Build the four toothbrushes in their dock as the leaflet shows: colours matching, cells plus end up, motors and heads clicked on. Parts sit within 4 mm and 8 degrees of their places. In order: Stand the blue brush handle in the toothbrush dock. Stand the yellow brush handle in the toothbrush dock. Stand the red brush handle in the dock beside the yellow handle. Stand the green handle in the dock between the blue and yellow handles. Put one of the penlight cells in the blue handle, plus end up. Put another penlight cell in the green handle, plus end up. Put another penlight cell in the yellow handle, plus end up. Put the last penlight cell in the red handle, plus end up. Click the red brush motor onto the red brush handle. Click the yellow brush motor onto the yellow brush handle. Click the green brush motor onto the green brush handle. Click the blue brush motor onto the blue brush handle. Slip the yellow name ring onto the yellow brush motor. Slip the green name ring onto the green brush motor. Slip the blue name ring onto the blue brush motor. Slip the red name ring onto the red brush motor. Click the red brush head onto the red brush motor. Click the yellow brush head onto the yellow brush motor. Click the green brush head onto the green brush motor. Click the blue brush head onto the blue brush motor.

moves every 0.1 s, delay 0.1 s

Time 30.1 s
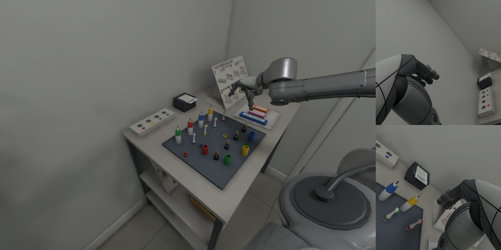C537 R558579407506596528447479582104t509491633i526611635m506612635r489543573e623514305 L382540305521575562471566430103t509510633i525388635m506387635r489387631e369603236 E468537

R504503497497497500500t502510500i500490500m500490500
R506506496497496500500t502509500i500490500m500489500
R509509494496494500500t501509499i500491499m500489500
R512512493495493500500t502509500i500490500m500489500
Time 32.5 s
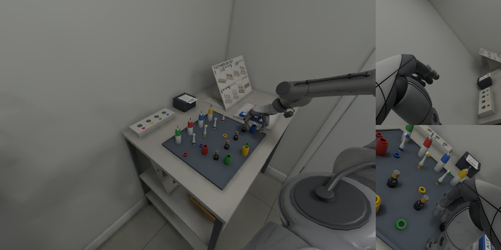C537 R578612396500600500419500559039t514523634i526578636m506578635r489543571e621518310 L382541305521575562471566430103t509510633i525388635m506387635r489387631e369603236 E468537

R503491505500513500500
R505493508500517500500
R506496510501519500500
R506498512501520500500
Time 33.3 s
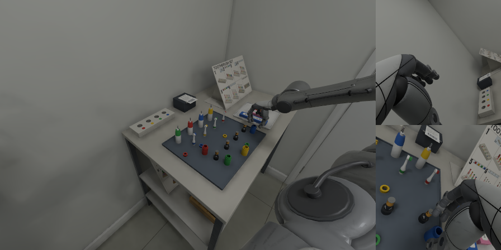C537 R583609405500600500460500592039t514523634i526578636m506578635r489543571e621516310 L382540305521575562471566430103t509510633i525388635m506387635r489387631e369603236 E468537

R506504511501519500500
R505504509501517500500
R504504506501514500500
R502503503501510499500
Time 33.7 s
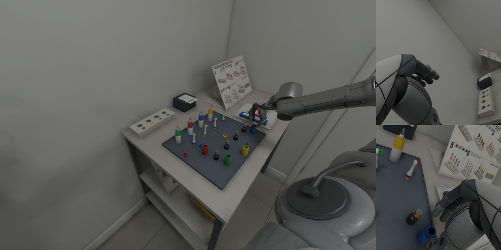C537 R585611409500600500482500598039t514523634i526578636m506578635r489543571e621518312 L382540305521575562471566430103t509510633i525388635m506387635r489387631e369603236 E468537

R501502500500506499500
R500500499500503500500
hold
R499499499
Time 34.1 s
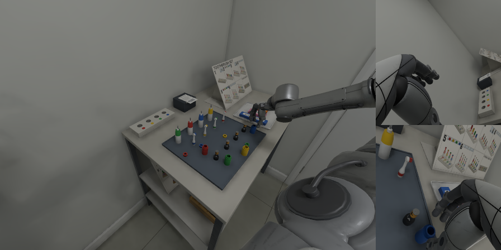C537 R586613410500600500490500600039t514523634i526578636m506578635r489543571e620519313 L382540305521575562471566430103t509510633i525388635m506387635r489387631e369603236 E468537

hold
R500500499
R500507498
R500515498
R500516499
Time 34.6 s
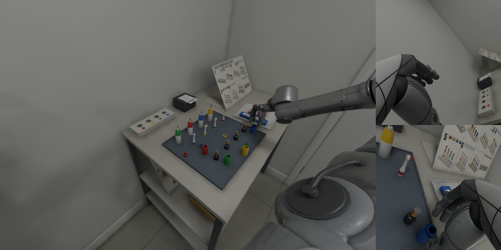C537 R586615410500600500490500600039t514523634i526578636m506578635r489543571e620520314 L382540305521575562471566430103t509510633i525388635m506387635r489387631e369603236 E468537

R500513499
R500507499
hold
hold
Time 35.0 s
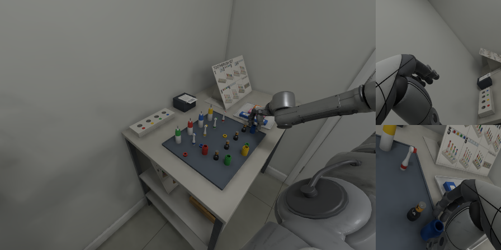C537 R586620410500600500490500600039t514523634i526578636m506578635r489543571e620522316 L382540305521575562471566430103t509510633i525388635m506387635r489387631e369603236 E468537

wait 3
R498498499
hold
hold
R500499498
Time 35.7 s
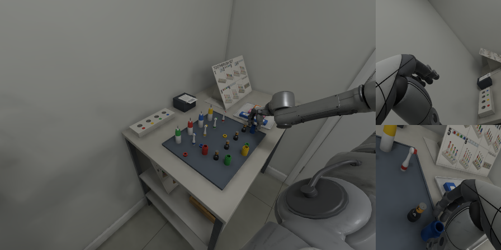C537 R585620410500600500490500600039t514523634i526578636m506578635r489543571e620522316 L382540305521575562471566430103t509510633i525388635m506387635r489387631e369603236 E468537

hold
Rt501505500i500496500m500497500
Rt501506500i500495500m500496500
R500500499t501506500i500495500m500496500
Rt501505500i500494500m500496500
Rt501505500i500495500m500496500
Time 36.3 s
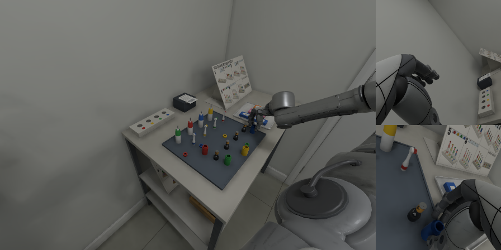C537 R586620410500600500490500600030t515529634i526574636m506575635r489543571e620523316 L382540305521575562471566430103t509510633i525388635m506387635r489387631e369603236 E468537

Ri500494500m500496500
Rt501504500i500494500m500495500
Rt500499500i500494500m501500500
R499495498t501505498i499498499m500499499
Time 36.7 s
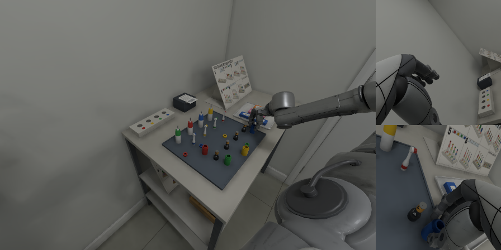C537 R586620410500600500490500600021t515531635i526567636m506570636r489543571e620523316 L382540305521575562471566430103t509510633i525388635m506387635r489387631e369603236 E468537

R500489498t501512496i499497498m500497498r500500497
R500479498t502516496i499496498m500495498
R500469498t501511498i499496499m500496499r500500497
R494466500t501509498i499495499m500495499r500500497
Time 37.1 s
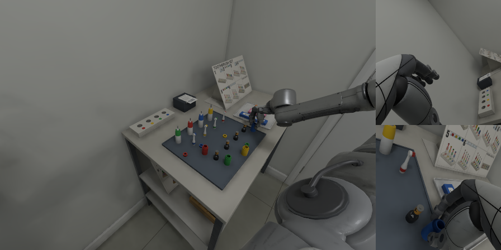C537 R586614410500600500490500600019t516534634i526568635m507571635r489543569e620519313 L382540305521575562471566430103t509510633i525388635m506387635r489387631e369603236 E468537

R484472503500498500500t500509497r500500497
R471479509500497500500t501510497i499494498m500494498r500500497
R458484513500497500500t501511497r500501497
R449487515500497499500t501511497r500501497
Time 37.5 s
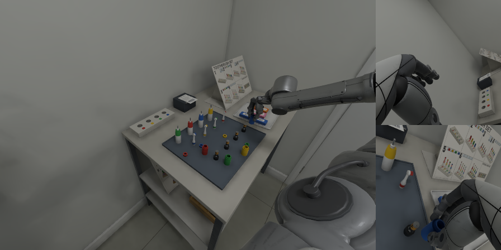C537 R577604413500600501488499599020t516533634i526567636m507571635r489544565e619520316 L382540305521575562471566430103t509510633i525388635m506387635r489387631e369603237 E468537

R446489516500497499500t501511497r500501497
R445491516500497500500t501513496i499494498r500501497e480518534
R446492516500497500500t501513496m500493497e477514533
R446493516501497500500t501513496r500501498
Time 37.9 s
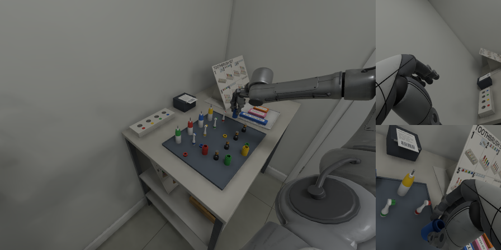C537 R557600419500600500484500599019t516534634i526567635m507571635r489545562e614526325 L382541305521575562471566430103t509510633i525388635m506387635r489387631e369603236 E468537

R446495515501497500500t501513496r500502499
R445495515501497500500t501513496
R446495516501497500500t501513496
R445495516501497500500t500513496
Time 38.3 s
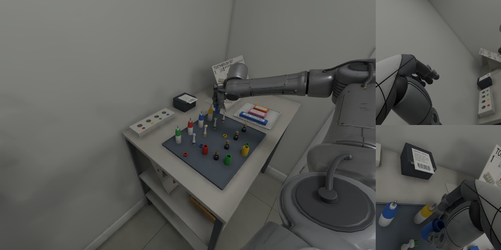C537 R531598428500600500479500598019t516534634i526567635m507570635r489547560e599534342 L382540305521575562471566430103t509510633i525388635m506387635r489387631e369603236 E468537

R446496516500498500500t500513496
R446496516500498500500t500513496
R445497515501497500500t500513496
R446498515501497500500t500513496e451510522
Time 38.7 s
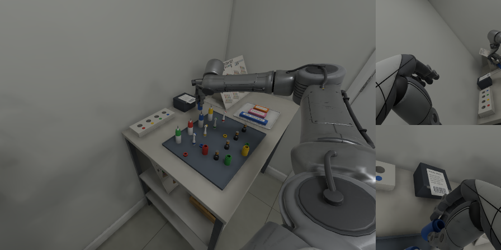C537 R511597434500600499476501597019t516533634i526567635m507570635r489547560e585538351 L382540305521575562471566430103t509510633i525388635m506387635r489387631e369603236 E468537

R446498516501497501500t500513496e449509519
R446499516t500513496e445510517
R446501516502498500500t500513496e443510513
R447502516502497500500t500513497
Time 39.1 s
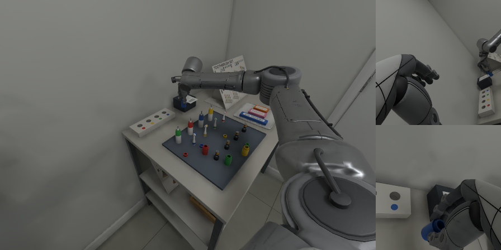C537 R487597441500600499472501596019t516533634i526567635m507570635r489547560e564542360 L382541305521575562471566430103t509510633i525388635m506387635r489387631e370603236 E468537

R448503516501496500500t500513497
R453505514501497500500t500513496
R463511510502497500500t500514496m499494498
R477517507t500514496
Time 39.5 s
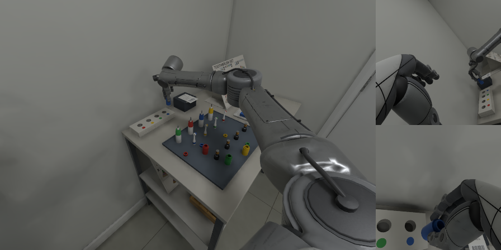C537 R465598448501600499467501594019t516533634i526567635m507570635r489547560e539545362 L382540305521575562471566430103t509510633i525388635m506387635r489387631e369602236 E468537

R491526503t500513496
R499527500501499501500t500513496
R503521500t500513496
R502511499t500513496
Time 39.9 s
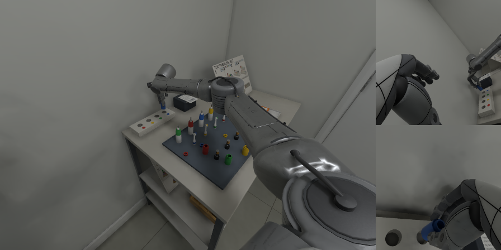C537 R459609450500600500465500594019t516534634i526567635m506570635r489547560e530553361 L382540305521575562471566430103t509510633i525388635m506387635r489387631e369602236 E468537

Rt500513496
R501500498t500513496
Rt500513496
Rt500513496
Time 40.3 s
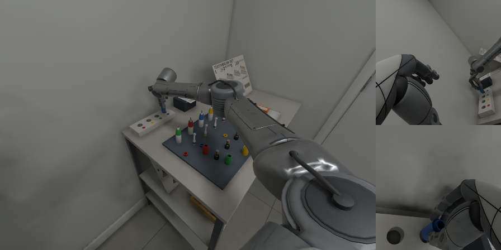C537 R459611451500600500465500594019t516534634i526567635m506570635r489547560e530554362 L382540305521575562471566430103t509510633i525388635m506387635r489387631e369602236 E468537

Rt500513496
Rt499513496
R502499498t499513496
Rt499513496
R502499498t499513496
Rt499513496
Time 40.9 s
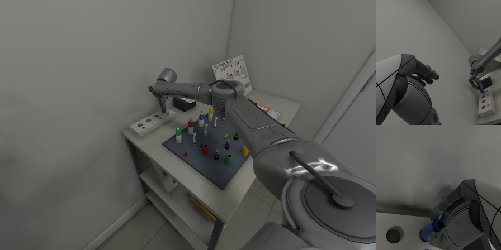C537 R459611450500600500465500594019t516534634i526567635m506570635r489547560e531554362 L382540305521575562471566430103t509510633i525388635m506387635r489387631e369602236 E468537

Rt499513496
Rt499513496
R500499498502501500500t499513496e495499500
R500500498504500500500t499513496
R501501497505500500500t499513496
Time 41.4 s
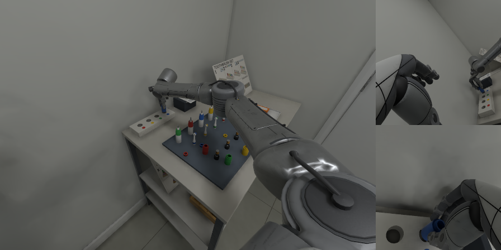C537 R459612450500600501465499594019t516534634i526567635m506570635r489547560e531554361 L382540305521575562471566430103t509510633i525388635m506387635r489387631e370602236 E468537

R501503497504500500500t499513496
R501502498t499513496
R501504498501500500500t498513496
R501505498t498513496
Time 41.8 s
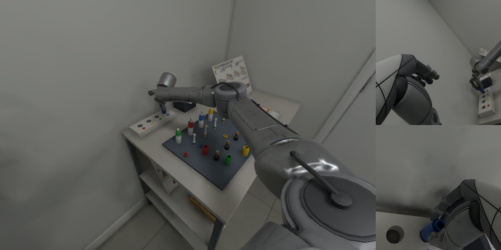C537 R459614450500600507465494594019t516534634i526567635m506570635r489547560e534555362 L382541305521575562471566430103t509510633i525388635m506387635r489387631e370603236 E468537

R501505498t498513496
R501504499t498513496
R500504499t498513496
R500504499t498513496
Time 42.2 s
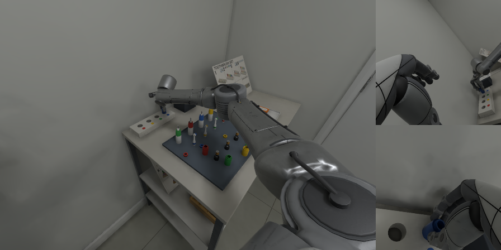C537 R459616450500600507465494594019t516534634i526567635m506570635r489547560e534557362 L382541305521575562471566430103t509510633i525388635m506387635r489387631e370603236 E468537

R501505499t498513496
R501505498t498513496
R501505498t498513496
R501503498t498513496
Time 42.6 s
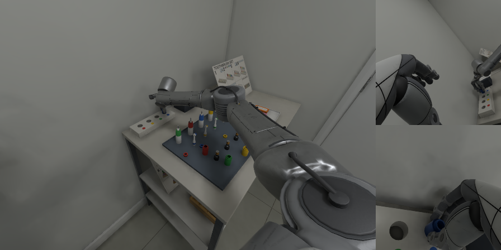C537 R459619450500600507465493594019t516534634i526567635m506570635r489547560e533558361 L382541305521575562471566430103t509510633i525388635m506387635r489387631e370603236 E468537

Rt498513496
Rt498513496
Rt498513496
Rt497513496m500493497
Rt499506498i500497499m500497499
Rt500501500i500499500m500500501
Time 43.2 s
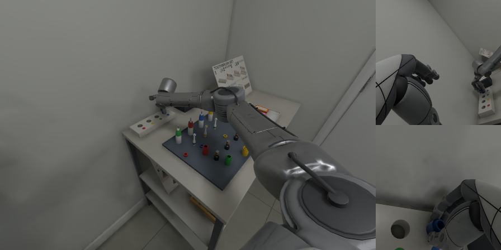C537 R459620450500600507465493594019t516534634i526567635m506570635r489547560e533559361 L382541305521575562471566430103t509510633i525388635m506387635r489387631e370603236 E468537

R500498499t500499500i500501500m500501500
R500497499m500501500
R501494498i500501500
R501488498t500499500i500502500m500501500
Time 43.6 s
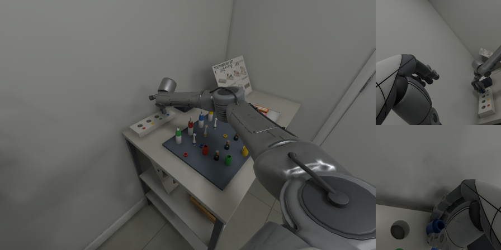C537 R459619450500600507465494594023t515532634i526568635m506572635r489547560e533558361 L382541305521575562471566430103t509510633i525388635m506387635r489387631e370603236 E468537

R503482497500499500500t499495500i500505500m500505500
R507477494500496500500t498491500i500509500m500509500r500498505
R517477486499493500500m500507500e528483502
R531481477499490500500i500505500m500503500r500499506e546482502
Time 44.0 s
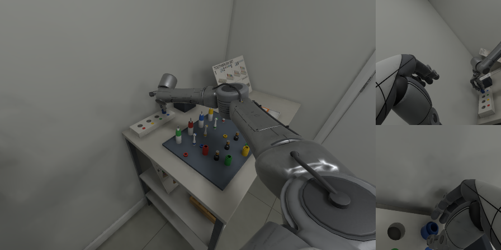C537 R461612449500600507462493592035t514525634i526575635m506578635r489546563e541553362 L382541305521575562471566430103t509510633i525388635m506387635r489387631e370603236 E468537

R541486469499489499500t500499500m500499500r500499506e559484496
R546490466498489500500r500499505e561487492
R546494464498489500500r500498504e557486488
R546495464498489500500r500499502e555485484
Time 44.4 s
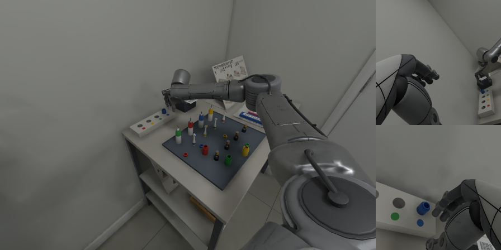C537 R478606436499600507448494585039t514523634i526578635m506579635r489544570e567546359 L382541305521575562471566430103t509510633i525388635m506387635r489387631e370603236 E468537

R546496464498490499500
R547497464497491499500
R546497464497491500500
R546497464498491500500
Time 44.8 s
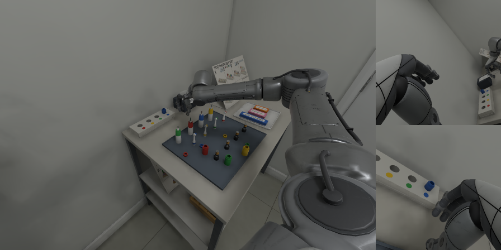C537 R494605423500600506438495578039t514523634i526578635m506579635r489543571e585541352 L382540305521575562471566430103t509510633i525388635m506387635r489387631e370603236 E468537

R546498464498491500500
R546499464498491499500
R546499464498491499500
R546500463498491500500
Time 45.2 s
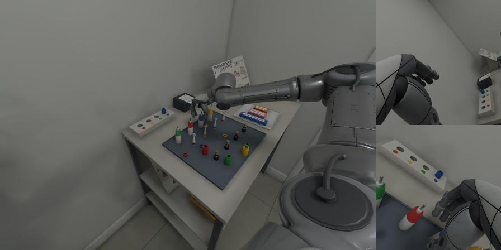C537 R514604408499600505428496569039t514523634i526578635m506579635r489543571e603533339 L382540305521575562471566430103t509510633i525388635m506387635r489387631e369603236 E468537

R546501463498491500500
R546501464498491499500
R546501464498491499500
R545502464498490500500
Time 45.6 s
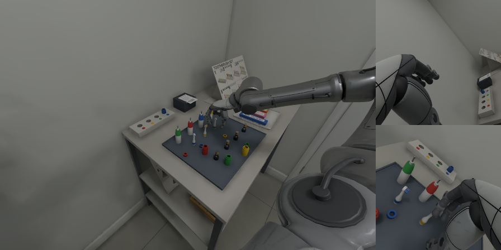C537 R533604393499600504419497559039t514523634i526578635m506579635r489543571e616523322 L382540305521575562471566430103t509510633i525388635m506387635r489387631e369603236 E468537

R546504464498489499500
R546505465498489499500e513487467
R541508467498489499500
R534511472498489500500
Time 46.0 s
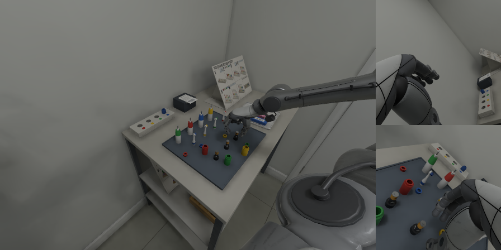C537 R555607377499600502410498544039t514523634i526578635m506579635r489543571e624514303 L382541305521575562471566430103t509510633i525388635m506387635r489387631e369603236 E468537

R524513481498491500500
R512513491498494499500
R504510496
hold
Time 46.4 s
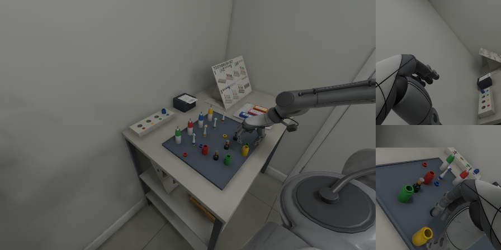C537 R563612371500600501406499534039t514523634i526578635m506579635r489543571e624515301 L382541305521575562471566430103t509510633i525388635m506387635r489387631e369603237 E468537

R500500498500500500500
hold
hold
R500507499
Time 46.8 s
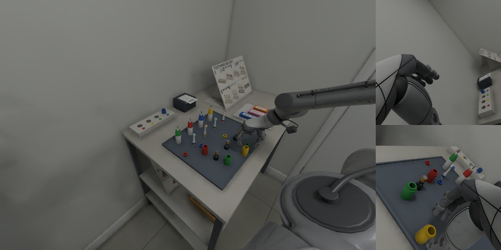C537 R563613370500600500406500534039t514523634i526578635m506579635r489543571e625515301 L382541305521575562471566430103t509510633i525388635m506387635r489387631e369603236 E468537

R500514499
R500516499
R500513499
R500507499
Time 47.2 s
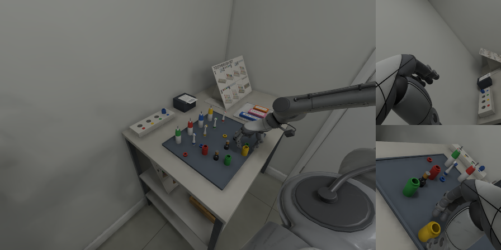C537 R563619370500600500406500534039t514523634i526578635m506579635r489543571e624516305 L382541305521575562471566430103t509510633i525388635m506387635r489387631e369603236 E468537

hold
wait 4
R499499499
hold
R499498499
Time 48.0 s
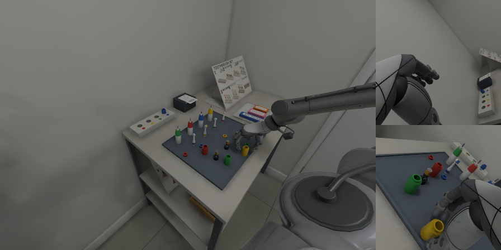C537 R563620371500600500406500534039t514523634i526578635m506579635r489543571e623517305 L382541305521575562471566430103t509510633i525388635m506387635r489387631e369603236 E468537

hold
hold
R500500499t500502500i500498500m500498500
R500501499t501505500i500495500m500495500
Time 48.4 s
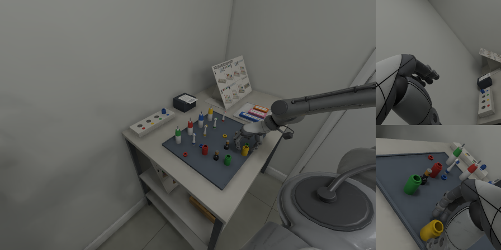C537 R563620371500600500406500534039t514523634i526578635m506578635r489543571e623517305 L382541305521575562471566430103t509510633i525388635m506387635r489387631e369603236 E468537

Rt501505500
Rt501505500i500495500m500495500
Rt501504500i500495500m500495500
Rt501504500i500495500m500495500
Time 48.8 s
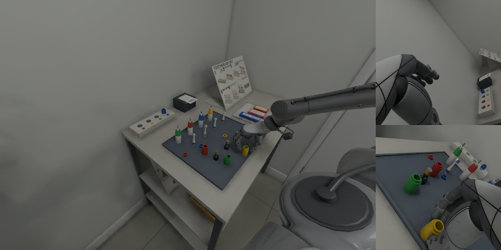C537 R563621371500600500406500534028t515529634i526572635m506573635r489543571e623517306 L382541305521575562471566430103t509510633i525388635m506387635r489387631e369603236 E468537

Rt501504500i500495500m500495500
R500498499t500501500i500495500m500495500
R500493499t500499500i500497500m501500500
R500486499t501506498i499498499m500498498
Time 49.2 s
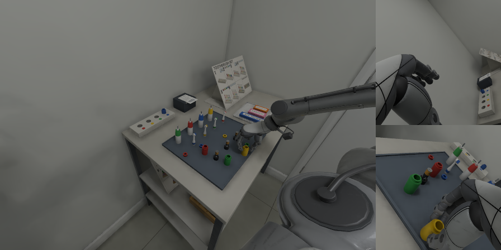C537 R563620371500600500406500534022t515529635i526567636m507568636r489543571e623516305 L382541305521575562471566430103t509510633i525388635m506387635r489387631e369603236 E468537

R499476499t501513497i499497499m500496498r500500497
R496470500t501513497
R485472505t501510498i499496499r500500497
R473478511500499500500t501509498i499495498r500500497
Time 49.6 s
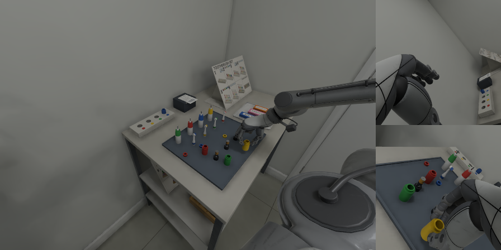C537 R560609372500600500406499534020t516532634i526568636m507569635r489543568e624515302 L382541305521575562471566430103t509510633i525388635m506387635r489387631e369603237 E468537

R462483517t501509498m500494498r500500497
R454486521500499500500t501509498r500500497
R451488522500499500500t501510498r500501497
R450489522t501512497i499495499r500501497
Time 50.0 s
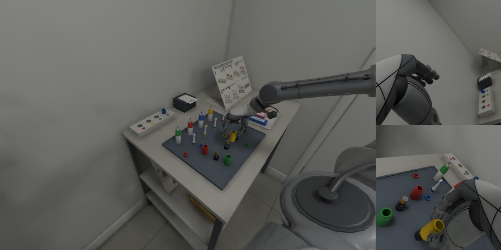C537 R545604379500600500405500532020t515532634i526567635m507568635r489544565e621517310 L382541305521575562471566430103t509510633i525388635m506387635r489387631e369603236 E468537

R450490521501499501500t501514496i499494498m500494497r500501497
R450490521t501514496m500493497
R450491521501499500500t501514496r500501498
R450492522501499500500t501513496e468513538
